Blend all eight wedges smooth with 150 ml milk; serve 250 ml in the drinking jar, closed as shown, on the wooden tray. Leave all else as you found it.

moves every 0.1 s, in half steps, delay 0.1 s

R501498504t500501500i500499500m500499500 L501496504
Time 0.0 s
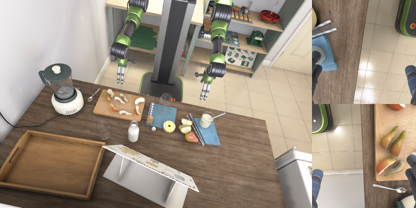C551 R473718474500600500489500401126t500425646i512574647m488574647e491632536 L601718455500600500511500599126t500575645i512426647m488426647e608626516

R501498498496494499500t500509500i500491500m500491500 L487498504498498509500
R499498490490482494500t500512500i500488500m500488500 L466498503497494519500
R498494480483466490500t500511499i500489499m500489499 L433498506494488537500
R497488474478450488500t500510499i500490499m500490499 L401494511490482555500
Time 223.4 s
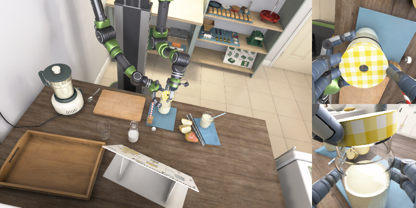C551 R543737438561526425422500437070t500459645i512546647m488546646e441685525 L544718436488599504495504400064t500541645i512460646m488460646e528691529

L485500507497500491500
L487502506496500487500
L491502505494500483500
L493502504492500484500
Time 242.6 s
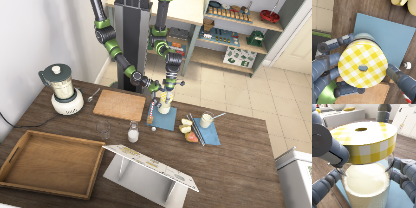C551 R543737438561526425422500437070t500458645i512546646m488546646e441685525 L543721436501600500487500401065t500541645i512458647m488458647e526690534

L497498505500608500500t500493500i500505500m500505500
L499498503500618500500t500494500i500504500m500504500
L499498503500622500500t500494500i500503500
L499498503500614500500t500492500i500505500m500505500
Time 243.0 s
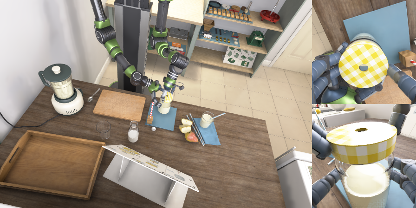C551 R543737438561526425422500437070t500458645i512546646m488546646e441685525 L543721436501600500440500420067t500542645i512458647m488458647e527691531

L499498503500600500500t500493500i500505500
L499498503500570500500t500498500i500502500m500502500
L499498503500540500500t500501500i500499500m500499500
Lt500502500i500498500m500498500
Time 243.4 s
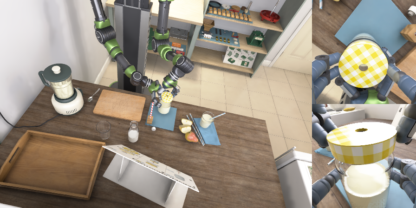C551 R543737438561526425422500437070t500458645i512546646m488546646e441685525 L543721436501600499408500461069t500543645i512457647m488457647e531690522

Lt500503500i500496500m500496500
Lt500504500i500496500m500496500
hold
Li500499500m500499500
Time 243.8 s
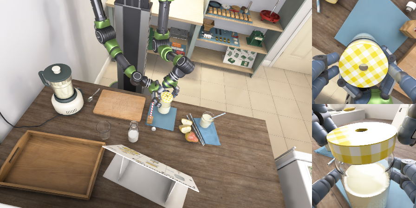C551 R543737438561526425422500437070t500458645i512546646m488546646e441685525 L543721437501600499407500463076t500547645i512453647m488453647e531690522

L499498503500494500500
L499498503500468500500t500501500
L498498501500438500500
L498498501500410500500
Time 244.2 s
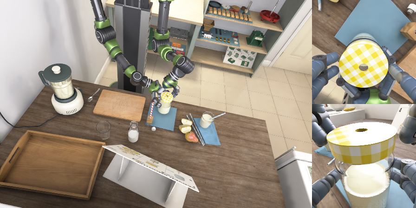C551 R543737438561526425422500437070t500458645i512546646m488546646e441685525 L543721437501600499410500456077t500548645i512453647m488453647e531690522

L498498501498392501500
L498498501498384501500
L498498501498382501500
L498496501498388501500
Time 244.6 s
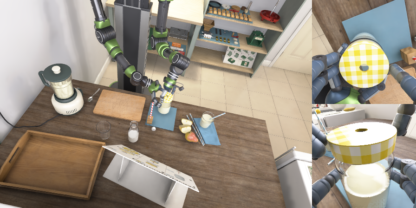C551 R543737438561526425422500437070t500458645i512546646m488546646e441685525 L543721436501600500447501415078t500548645i512453647m488453647e528691529

L498496501497400499500t500495500i500504500m500504500
L500496500496430499500
Lt500495500i500504500m500505500
L498498501t500496500m500502500
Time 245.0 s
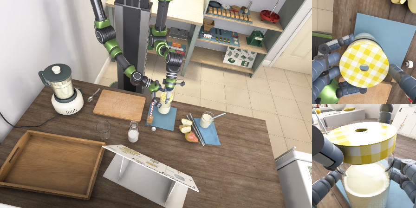C551 R543737438561526425422500437070t500458645i512546646m488546646e441685525 L543721436501600500495500400071t500545645i512456647m488456647e527690534

Lt500484498i500511499m500511499
Lt500473494i500520497m500520497
Lt500472494i500521497m500522497
Lt500478496i500516498m500517498
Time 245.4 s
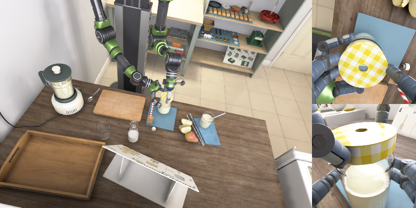C551 R543737438561526425422500437070t500458645i512546646m488546646e441685525 L543721436501600499499499400065t500541645i512458647m488458647e526690535

Lt500486498i500511499m500512499
L499498503t500491499i500508499m500508499
Lt500493500i500505500m500505500
Lt500494500i500504500m500504500
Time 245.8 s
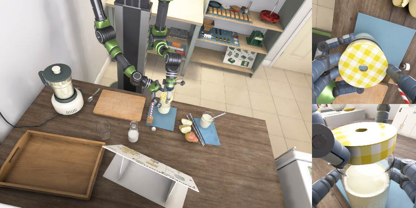C551 R543737438561526425422500437070t500458645i512546646m488546646e441685525 L543721436501600499499499400067t500542645i512458647m488458647e526690535

Lt500494500
L499498503500502500500t500489499i500508499m500508499
L499498503500514500500t500476496i500518498m500518498
L499498503500528500500t500463489i500529494m500529494
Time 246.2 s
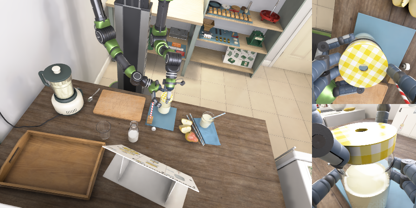C551 R543737438561526425422500437070t500458645i512546646m488546646e441685525 L543721436501600499498499400067t500542645i512458647m488458647e526690535

L497498503500540500500t500461488i500530494m500530494
L497498503500546500500t500459486i500533492m500534492
L497498503500548500500i500534492
L499498503500550500500
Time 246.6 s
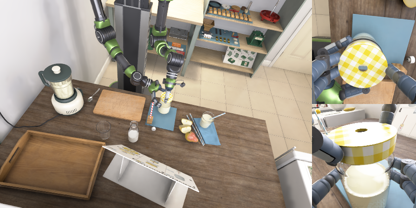C551 R543737438561526425422500437070t500458645i512546646m488546646e441685525 L543721436501600500475500403064t500540644i512459647m488459646e527690534

L499498503500550500500
L499498503500550500500
L497498505500550500500
L497498505500550500500
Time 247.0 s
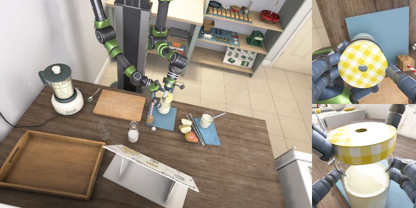C551 R543737438561526425422500437070t500458645i512546646m488546646e441685525 L543721436501600499450500413064t500540644i512459647m488459646e527691531

L497498505500550500500
L499498503500550500500
L499498503500550500500
L499498503500550500500
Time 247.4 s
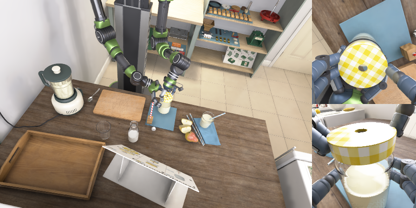C551 R543737438560526425422499437070t500458645i512545646m488546646e441685525 L543721436501600499429500429064t500540644i512459647m488459646e528690528

L499498504500550500500
L499498504500548500500
L499498504500540500500
L499498503500532500500
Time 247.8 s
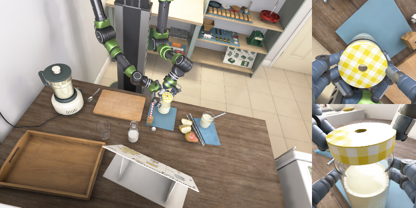C551 R543737438560526424422499438070t500458645i512545646m488545646e441685525 L543721436501600499416500446064t500540644i512459647m488459646e529690525

L499498503500526500500
R499498503500500500500t500541488i500467493m500467493 L499498503500498500500
hold
hold
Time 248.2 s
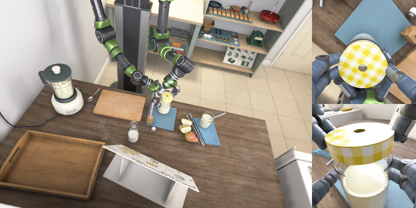C551 R543737438558526423420500439070t500457646i512544646m488544646e441685526 L543721436500600499412500452064t500540644i512459647m488459646e530690523

hold
hold
Rt500535492i500474495m500473496 Lt500467491i500528495m500528495
Rt500514499i500490500m500490500 Lt500487498i500511499m500511499
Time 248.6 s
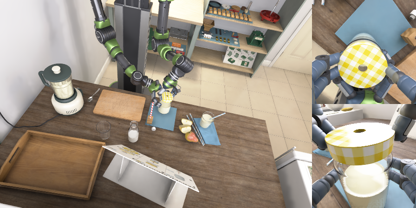C551 R543737438559526424421500439070t500457646i512544646m488544646e441685526 L543721436501600499413500450064t500540644i512459647m488458646e530690524

Rt500499500i500501500m500501500 Lt500501500i500499500m500499500
Rt500498500i500502500m500502500 Lt500502500i500498500m500498500
Rt500497500i500502500m500502500 Lt500502500i500497500m500497500
Rt500497500i500503500m500503500 Lt500503500i500497500m500496500
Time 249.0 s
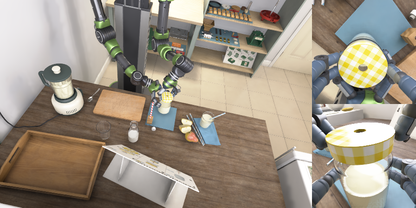C551 R543737438559526424421500438076t500454646i512547646m488547646e441685525 L543721436501600499413500450070t500543644i512456647m488456647e530690524

Rt500491500i500508501m500508501 Lt500507500i500494500m500494500
Rt500493500i500506501m500507501 Lt500506501i500497500m500497500
Rm500503500
Lt500501501
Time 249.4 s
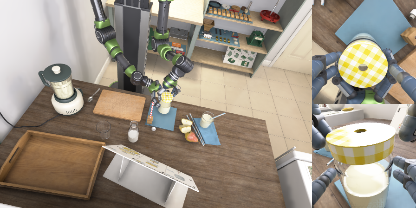C551 R543737438560526424421500438090t500447646i512553647m488554647e441685525 L543721436501600499413500450080t500549645i512452647m488452647e530690524

hold
hold
hold
hold
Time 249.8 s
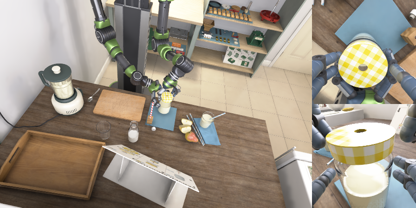C551 R543737438560526424421500438090t500446646i512553647m488553646e441685525 L543721436501600499413500450081t500550646i512452647m488452647e530690524

R497498503 L499496503
R487492517 L499478503
R472486537t500503500i500498500m500496501 L498456501499502498500t500497500i500503500m500503500
R452478558t500511500i500489500m500487501 L499438490493514492500t500489500i500512500m500512500
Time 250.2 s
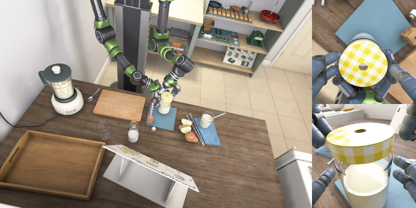C551 R541736440560526424421500438089t500447646i512553647m488552646e439686528 L543719436501600499413500451080t500549646i512453647m488452647e530690523

R436468567497500499500t500511500m500487500 L499434477485532486500t500489500i500512500m500512500
R413452550494498496500t500511500i500489500m500489500 L498452463478550478500t500489500i500512500m500512500
R394434518491498490500t500511500i500488500m500488500 L499474452474562473500t500488500i500512500m500512500
R385422470485496486500t500512500i500488500m500488500 L499496446471570470500t500497500i500502500m500502500
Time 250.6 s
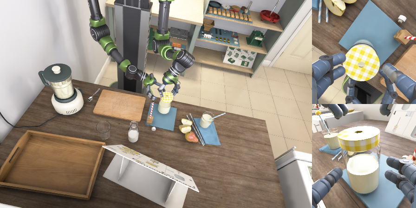C551 R530730448560524424422500438061t500461646i512540647m488537647e426690539 L544711431509599488405505470051t500535646i512467647m488467647e531690518

R387420432480494483500t500512500i500488500m500488500 L500512443470574468500t500485496i500512498m500512498
R399424409477494480500t500513500i500488500m500488500 L502520442470576468500t500495500i500505500m500505500
R410430405474494479500t500506500i500489500m500494500 L502526442472576467500t500486497i500511498m500511498
R428444421477494482500t500506500i500494500m500495500 L503528444473578469500t500502502i500499501m500500501
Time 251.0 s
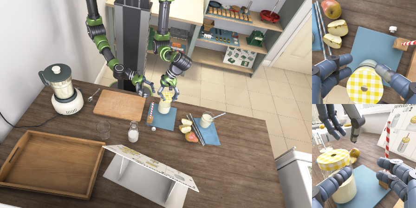C551 R514718436565510425424500435032t500475646i512525647m488524647e423690539 L544713422517593468402520507032t500524644i512476646m488475646e531689516

R445456440482496485500t500503499i500498499m500497499 L501530445475578468500t500503501
R465472463489498491500t500511497i500493498m500491498 L500530448477580470500
Rt500501500i500498500m500499500 L500530449477580470500
L499530452481580468500
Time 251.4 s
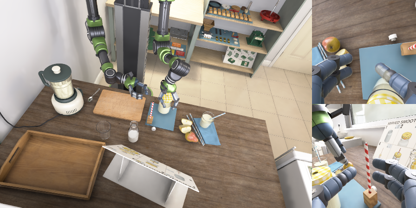C551 R507713428567500425425500433020t500482644i512519646m488518646e424689535 L545718412514585450418539542036t500527645i512474647m488474647e532689514

L500532454484580470500
L496532457487582468500
L498530461490582470500
L495530466493584471500
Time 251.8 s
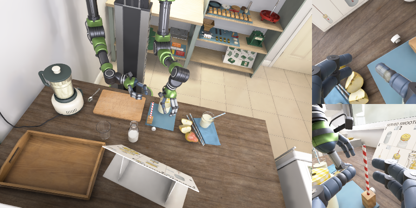C551 R507712428567500425425500433025t500478646i512521647m488521647e424689535 L545723405504579439450554568036t500527645i512474647m488474647e532688509

L494528468497582472500
L489528474499584473500
L488528477503582472500
L484528482505584471500
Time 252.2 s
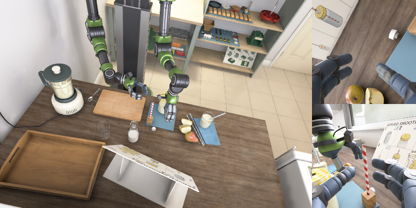C551 R507712428566500425425500434025t500478646i512521647m488521647e424689535 L543728400490579439487560579036t500527645i512474647m488474647e533687505

L482528485508582472500
L479528488510582472500
L477526489512582473500
L475524489512582473500
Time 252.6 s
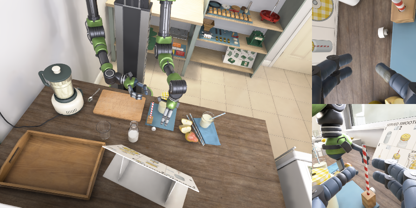C551 R507712428566500425425500434025t500478646i512521647m488521647e424689535 L540733397476584452536554576036t500527645i512474647m488474647e533684496

L473522490515582474500
L474520492517582474500
L473520494518582473500
L473520496519582475500
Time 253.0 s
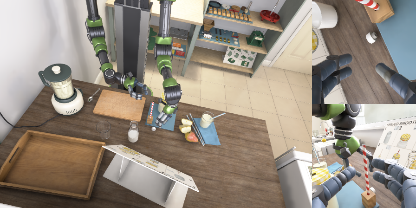C551 R507712428566500425425500434025t500478646i512521647m488521647e424689535 L536737396471591472573540555036t500527645i512473647m488474647e531680488

L472518497521582474500
L472518499522582476500
L471514501524580475500
L473514502523576475500
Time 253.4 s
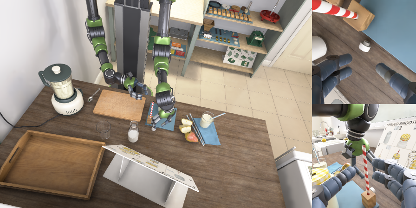C551 R507712428566500425425500434025t500478646i512521647m488521647e424689535 L532740396476597495594525521036t500527645i512473647m488474647e528676482

L475512502522570478500
L480508502519560481500
L484506501515546487500
L489502504510530491500
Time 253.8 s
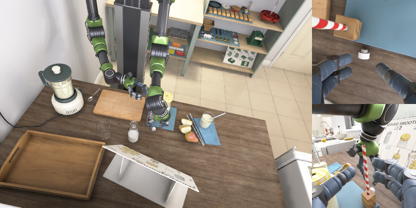C551 R507712428566500425425500434025t500478646i512521647m488521647e424689535 L529742396487598513599514490036t500527645i512473647m488474647e524673477

hold
hold
hold
hold
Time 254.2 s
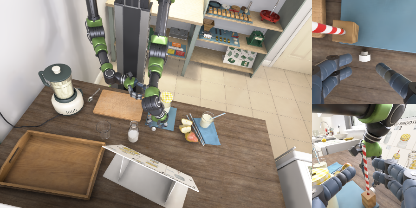C551 R507712428566500425425500434025t500478646i512521647m488521647e424689535 L528743397491598516598512483036t500527645i512473647m488474647e523673476

L499514503500490500500t500501500m500499500
L497528505500482500500
L496540506500480500500
L496540508500484500500
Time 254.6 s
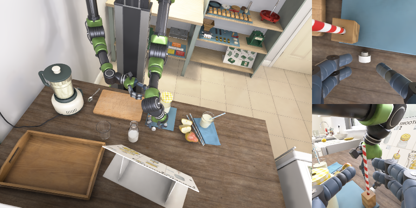C551 R507712428566500425425500434025t500478646i512521647m488521647e424689535 L528745397490598515599512488037t500528645i512473647m488473647e523672476

L494538508
L494532508
L496522506
hold
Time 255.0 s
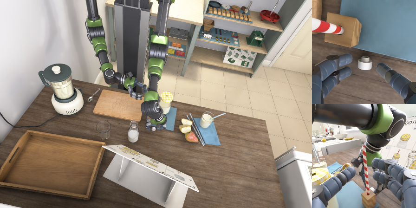C551 R507712428566500425425500434025t500478646i512521647m488521647e424689535 L527752398489598515599512494037t500528645i512473647m488473647e523671474

hold
Lt500496500i500505500m500505500
Lt500495500i500506500
Lt500495500i500506500m500506500
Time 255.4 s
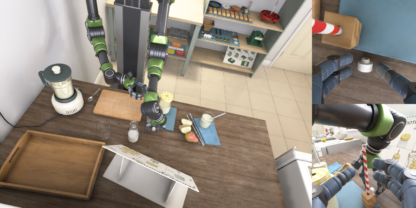C551 R507712428566500425425500434025t500478646i512521647m488521647e424689535 L527752398489598515599512494031t500525645i512477647m488476647e523671474

Lt500495500i500506500m500506500
Lt500495500i500506500m500506500
Lt500495500i500506500m500506500
Lt500495500i500506500m500506500
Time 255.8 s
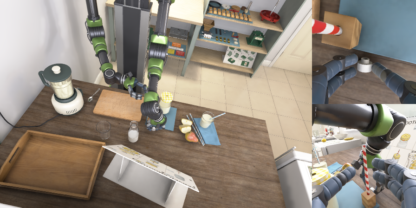C551 R507712428566500425425500434025t500478646i512521647m488521647e424689535 L527752398489598515599512494020t500520645i512483647m488482647e523671474

Lt500495500i500506500m500506500
Lt500501500i500506500m500501500
Lt500497499i500503499m500504499
Lt500491497i500505497m500508497
